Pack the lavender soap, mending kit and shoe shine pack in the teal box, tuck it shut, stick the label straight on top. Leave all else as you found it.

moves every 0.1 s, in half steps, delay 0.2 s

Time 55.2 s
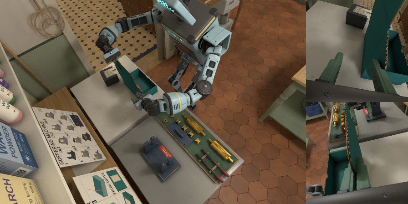C558 R421720452553550431421500439003e416714560 L448737405446550568578500563052e548717397

L520500543500502500500
L512500548
L502500550
L498500552
L496500552
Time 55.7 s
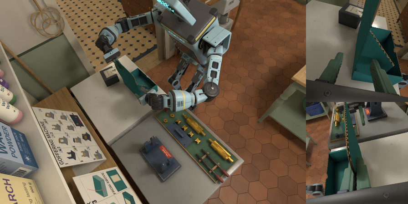C558 R422720452554550432422500438003e416714560 L453737414446550567578500562052e557718395

R498506496 L488500545e492494500
L475500533500500500483
L467502527
L467504523502500500460
L476502511500500500462
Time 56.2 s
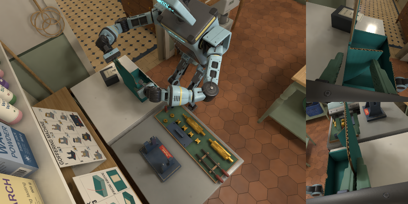C558 R421720452553550431421500439003e416714560 L450737426446550568578500562044e556718395

L486502503
L488502497
R498506496500504500519 L486502495
L488502495
hold
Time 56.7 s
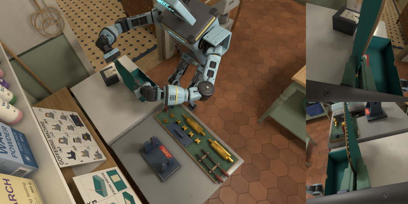C558 R421720452554550432422500438003e416714559 L445738427447550568579500562007e551718396

hold
R496496506
R473476533
R448458556500500500530
R428470549
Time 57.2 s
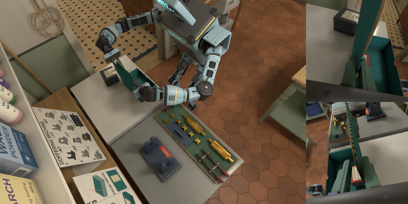C558 R421720453554550432421500439022e416715560 L444738426446550568579500562007e549718397

R417498526
R418530502
R431560489
R462588492 L500502500500500500500
R492598500
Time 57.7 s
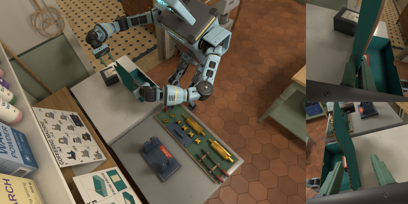C558 R401719461554549432421500439052e416712560 L444738426446550568578500562007e549718397

R517570517
R533532531e495522564
R545514528
R551506518
R550504504 L498502496
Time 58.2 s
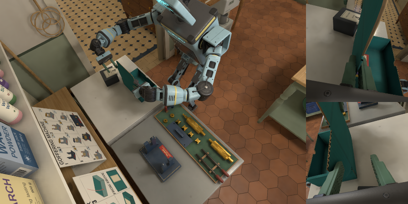C558 R402736465553550431421500439051e416720564 L444738427447550568579500561007e549718397

R550502494
R552502488
R551500484
R541500476
R527500467500500500483
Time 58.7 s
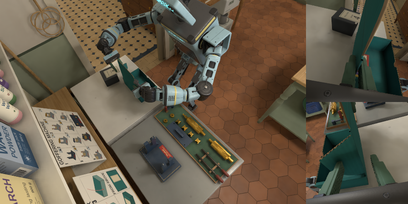C558 R416737465553550431421500439051e416723572 L444738427448550569580500560007e549718397

R520500463
R523502467498500502500 L498502502498498502500
R523506483490498510500 L504502510491496512500
R522506503481500521500 L513504515483498521500
R523508513477500527500 L517504517479498527500
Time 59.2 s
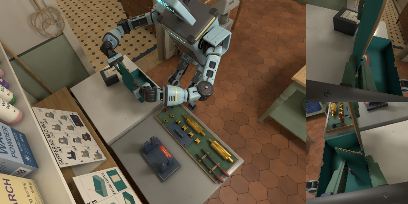C558 R422737457552550431421498439036e416723568 L444738426446550567579502562007e550718397

R523510515477500527500 L519506517477498527500
R521510513479500527500 L519508515477498527500
R521512515479500527500e504506542 L517508515477498529500
R521514513477500527500e506508542 L517510515479498529500
R519516513477500527500e508512538 L517512513479498529500
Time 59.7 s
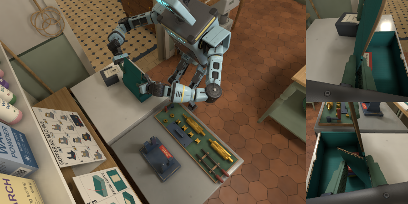C558 R428740460540547421426466442036e417726578 L450739431434548558574534558007e561721394

R519518513479500527500e508512536 L517514513479496529500
R517520511479500527500 L515514511479496529500
R517520511477498527500 L515516511479498529500
R515520511477500527500 L512516509479498529500e530508501
R514522509479500527500 L512518509479498529500
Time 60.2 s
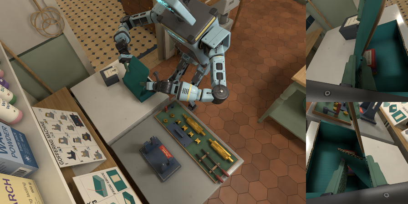C558 R432744464528539412439437453036e419729588 L455743435422539549562563547007e572725393

R512522507479500527500 L510516508481496527500
R508516504487500517500 L506510504489496517500
R504506502
hold
hold
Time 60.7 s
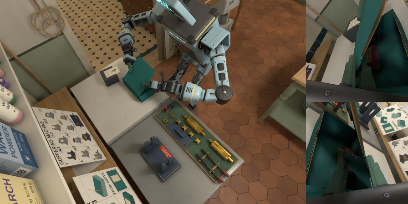C558 R435748466521529407454419464036e421734594 L458747437415531543547581536007e579727394

R491492526502498498506
R482480553
R479458567504502498500 L498500494
R487438561510504498500
R501426532516508497500
R514420503522512497480
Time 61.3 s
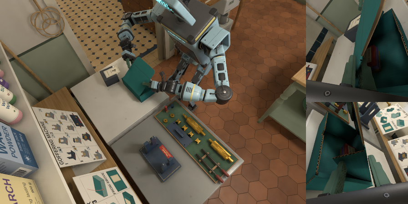C558 R432744475521530407453420463042e423729603 L457747437415530543547580536007e579727394

R529428477526516497500
R546442458530518495500e466456409
R562460443532520495500e465456381
R569478435530520495500e476458359
R573492431530518495500e488460354
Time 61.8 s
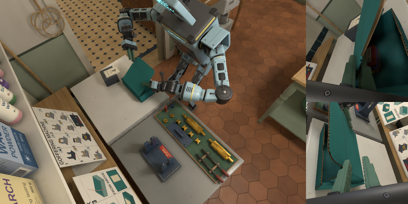C558 R438724475512549414445431453022e418716596 L457747437415530542547580536007e579727394

R571496433528518495500e504454356
R552510454520514497500
R523526479510506498500
R508528498
R508522508
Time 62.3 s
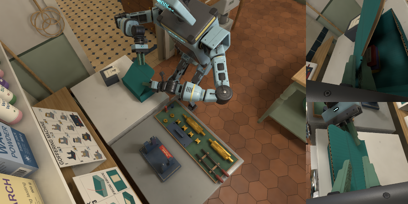C558 R456722457502569428434447447022e416706560 L458747437415530543547580537007e579727394

R510516510
R510516510500500500509
R510522508
R506528504500500500524
R500530500
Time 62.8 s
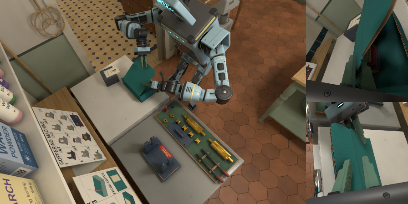C558 R459727458502570428433447448021e416709560 L458747437415531543547581536007e579727394

R494534494502498500537
R490538492
R494540494502500500527
R490538492
R483534489502500500497
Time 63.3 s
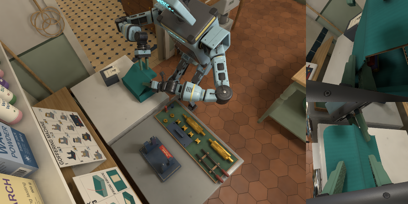C558 R458734458502569428433447447051e416713560 L458747437415531543547581535008e579727394

R477532485504500498500
R477530483506500496477
R481524485508500492500
R485516489510500490500
R494526496504502500500e500502498 L504502510496502510500
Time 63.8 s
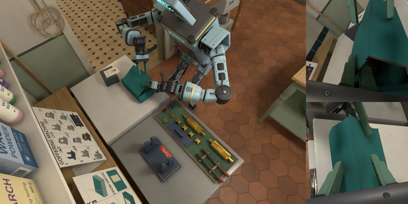C558 R454741455504571429432450446046e416717560 L457747436414531541546581536008e579727394

R502538504491502514500 L509510514487502521500
R506544508481500525500 L513518515483502527500
R506544508481500525528 L511518514481502529500
R508534508494502508500 L507512512487502521500
R508518508511502487500 L504504508496502510513
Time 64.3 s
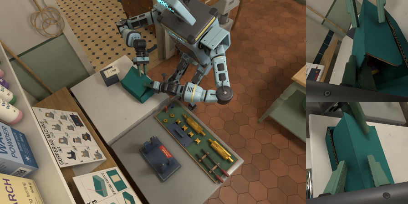C558 R454746454499567425436442449040e416720562 L459750437411524539536589527007e581730395

R508504506521500475500 L502502508
R510498508523500473500 L502506504
R512500509525500471500e498478490 L502508504
R512500509525500471500 L502508502
R508500508517500479500 L514504495e516508503
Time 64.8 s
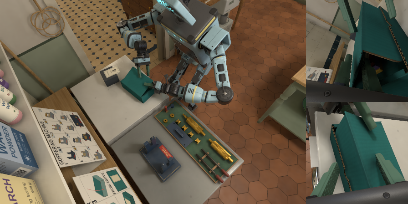C558 R456750456505572431431453446069e416721561 L460752439409517539527594522020e582731395

L531496485e540516510
L547490480e559516513
L555484478500500500500e565514517
R502512502 L557484473e567510519
R504524504 L557482473e567500519
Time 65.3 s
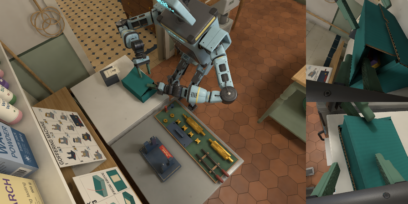C558 R458750458517578440425470441069e416719560 L466752436410517539527594522020e590733397

R506530504 L541488482500500500500e547498514
R506530504
R504528504
R502524502 L498500500
R502522502
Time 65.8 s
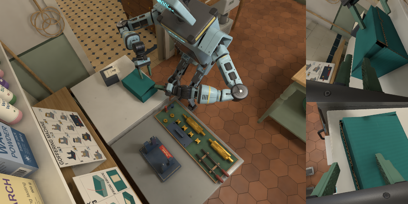C558 R459755459516578440425470441069e417722561 L478748431410518539528594522020e604734400

R502522502
R500516500
hold
hold
hold
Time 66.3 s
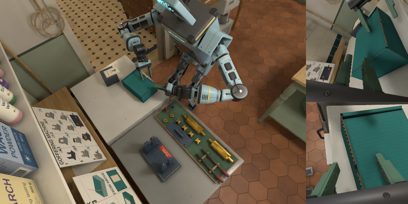C558 R460760459516577439425469441069e417725561 L478748431410517539527594522020e604734400

hold
L498500498
L498502496
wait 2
R484476509506502502473 L494498498509498488480
R465446520506506508500 L490498496519496477500
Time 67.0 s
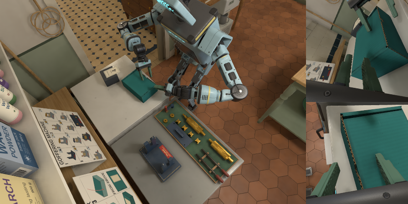C558 R460760459516577439425469442069e417725562 L478749431410517539527594522020e604734401

R437446533505510518500e489448530 L488496497521494473500
R420470546505514526500e490456546 L490498496523494473500
R412484548505518528500 L490496494523494473500
R414492544505522528500 L490500496523496473500
R417496536505524526500 L488498497523496473500
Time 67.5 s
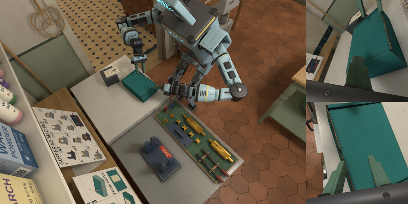C558 R447750466501581441425462446042e415716568 L475748430412528539543582537000e599726397

R423502533505524526500 L490498496523494473500
R427504533505524526500 L490496496523494473500
R429502535507522526500 L490496498523494473500
R432498539509520528500e501486514 L490498496523494473500
R436496541509518530500e501484514 L490498498523496473500
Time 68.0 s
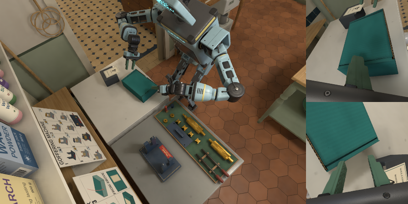C558 R425750477469580448426445460042e415713577 L472747429419542542559559555000e593723394

R438492543511514532500 L492496498523496473500
R444490542511512528500 L492496498523494473500
R465492526507508518500 L490496496521494473500
L490496498521496473500e468486495
L490496498523496473500
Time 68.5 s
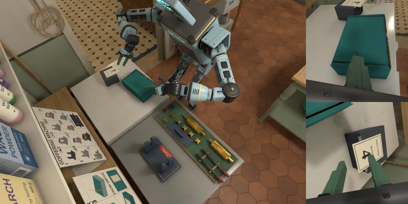C558 R408748488441572463437431464042e415710582 L470747428429552548567528568000e585721393

L492496496521494475500
L496498498513496485500
hold
hold
hold
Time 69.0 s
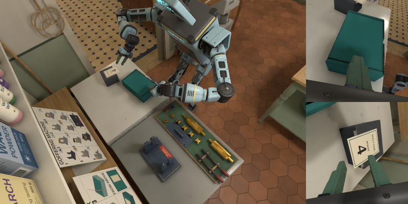C558 R406748489439571464439429465042e415710582 L468745427439557555567500574000e578718392

hold
R486520491500502500500
R469540479500504500500
R463548476500506500500
R467542477 L498500500
R481524487500502500500
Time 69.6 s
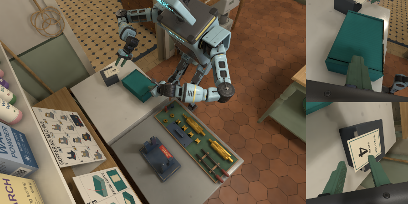C558 R403752487438571465438429465042e415712580 L468745427439557555567500574000e578718392

R494508496
hold
hold
R500500500500500500460
R500500500500500500460
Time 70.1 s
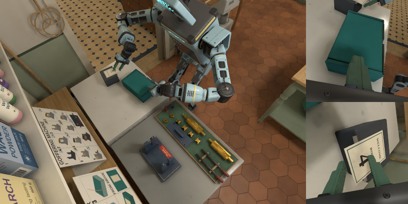C558 R399758484438571467437429467042e415715577 L468745427439557555567500574000e578718392

R500500500500500500463
hold
hold
hold
hold
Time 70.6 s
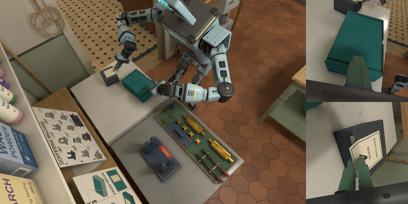C558 R399756484437570466439428467007e415714578 L468745428439557555567500574000e578718392

hold
hold
hold
R496510498
R492492494
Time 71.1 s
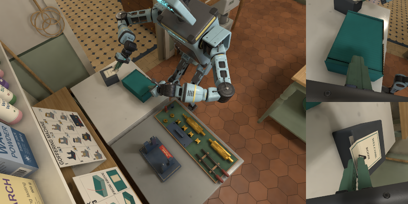C558 R399756484436569466439427468005e415714578 L468745428439557555567500574000e578718392

R488478495
R490468494
R492444496e498468500
R508432506e500460500
R526424505500498500500
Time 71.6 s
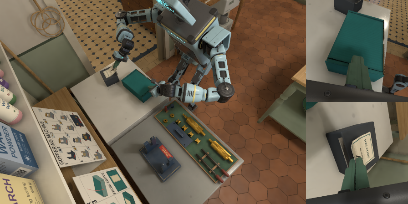C558 R396749483438571467438429467000e415712577 L468745427439557555567500574000e578718392

R542426498498496502500
R561448481498492504500
R578476463496488506500
R588500448494486508500
R588508444492484508500e507498430
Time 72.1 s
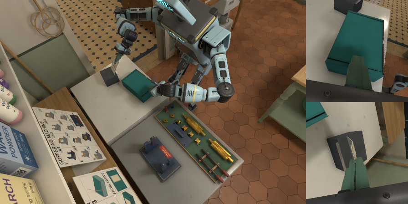C558 R408732481438569463441427465000e415703574 L468745428439557555567500574000e578718392

R588510444494484508500
R590510444494484508500
R590510444494484508500
R588510444492484508500
R568508457494486506500
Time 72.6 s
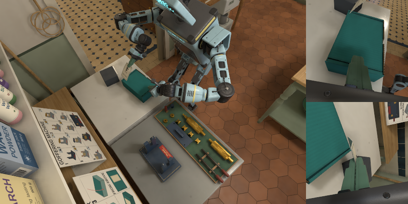C558 R432734465439561450453421461000e417703555 L468745428439557555567500574000e578718392

R533506481
hold
hold
hold
hold
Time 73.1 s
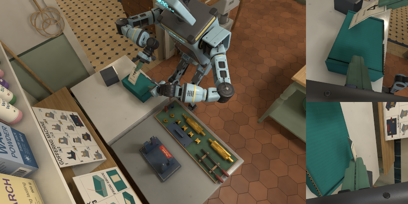C558 R444735458441557443459418460000e421704542 L468745428439557555567500574000e578718392

R492496494500498500500
R485494489 L496502504
R488506491 L481504521
R496520498 L462508540
R500528502 L454508548
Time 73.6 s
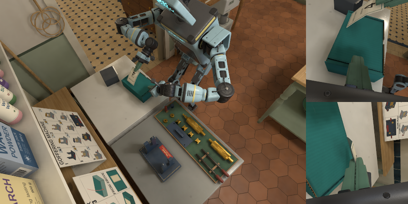C558 R442735456441557443459418460000e420704543 L467746428439557555567500574000e577719392

R502528502 L452508548500498500500
R510532510 L454508546
R519536517 L454510548e448492506
R519542517e500518500 L454512548e446494508
R515544515 L454514546
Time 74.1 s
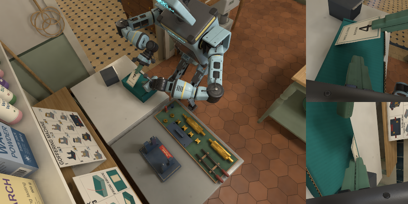C558 R443743458441557443459418460000e420708543 L454748441439557555567500574000e564720393

R511546512 L454516546
R508544508 L458518544
R504526504 L471522529
R502510502 L485526515
L494526506
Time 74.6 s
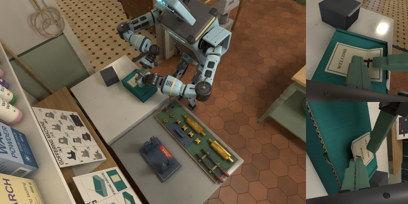C558 R446754461441557443459418460000e421715543 L442753454439557555567500574000e549720397

L496524504
L498514502
L500506500
hold
hold
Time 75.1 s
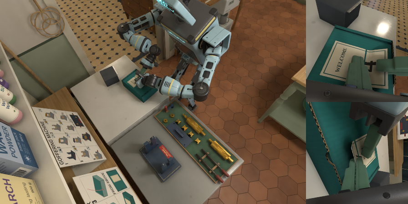C558 R446755461441557443459418460000e421716543 L441758455439557555567500575000e546723399

L500506500
L500510500
hold
hold
R498494498 L502508498
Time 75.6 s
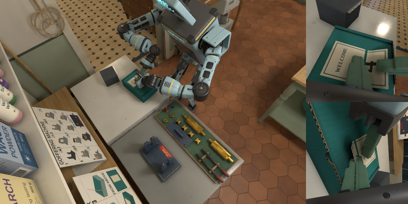C558 R447755461441558443459418460000e421716543 L441758455438557555567501575000e547723399

R496492496500500500518
R496488494 L502506500
R498492496
hold
hold
R508500510502500498500
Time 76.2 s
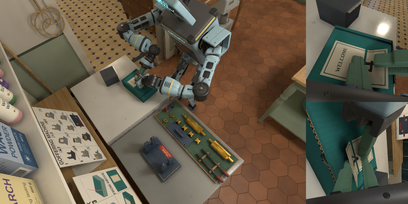C558 R446753460441558443459418460018e421715543 L441758455438557555567500575000e547723399

R517498519504500496500
R521496525506500494500
R519490525508500494500 L500506500500500498540
R507470522512500489500 L500506500500500498540
R495450520517500483500 L500506500500500498540
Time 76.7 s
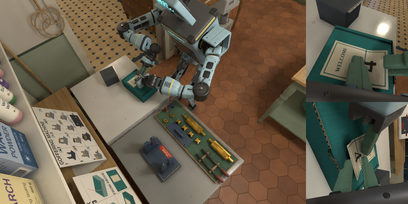C558 R449752464443561444457420458018e420714543 L441758455438557555567500575000e547723399

R491442520519500481500 L500506500500500498540
R489440521519500481537 L500508500500500498540
R489440521519500481500e495456520 L502508500500500498540
R491444518517500483500e495456520 L502508500
R495466512512500489500e498476510
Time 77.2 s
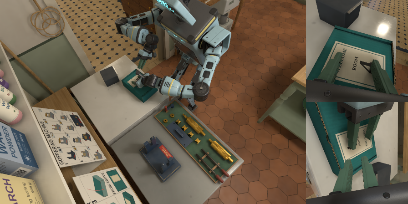C558 R449740470453576454446435447020e418706548 L441758455438557555567500575062e547723399

R496488504504500496500e500492504
hold
hold
R500502498
hold
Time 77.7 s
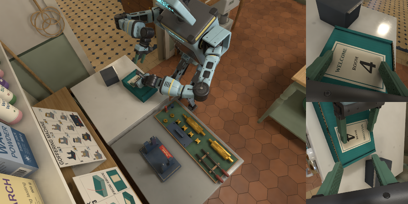C558 R448732473460583461441444442055e418700550 L441758455438557554567501575088e547723399

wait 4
R498500498
R496502498
hold
hold
hold
L502490498
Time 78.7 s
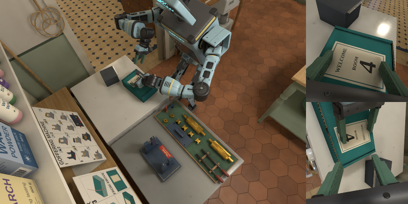C558 R447732472460583461441444442055e418700550 L441758455438557554567501575088e547723399

L506472496
L519460481
L536464464
L546466452
L550470452
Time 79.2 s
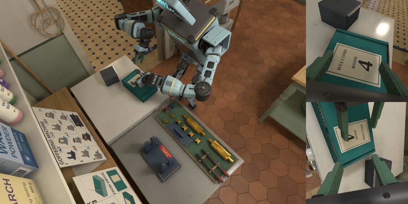C558 R447732472460583461441444442055e418700550 L444752452439557554566500575088e549721398

R500500500 L548470450
L546472454e554484488
L529484473
L510496492
hold
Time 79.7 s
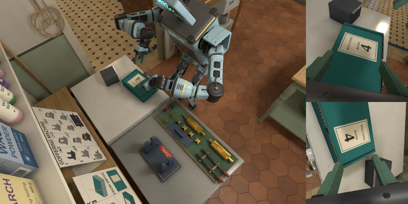C558 R447732472460583461441444442055e418700550 L456744439439557554566500575088e564717393

hold
hold
L500500500
hold
hold
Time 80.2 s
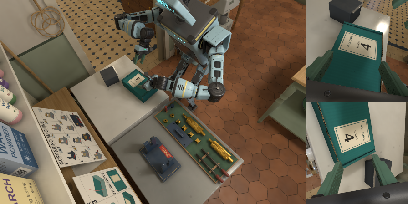C558 R447732472460583461441444442055e418700550 L457744439439557555567500575088e565717393

hold
hold
hold
hold
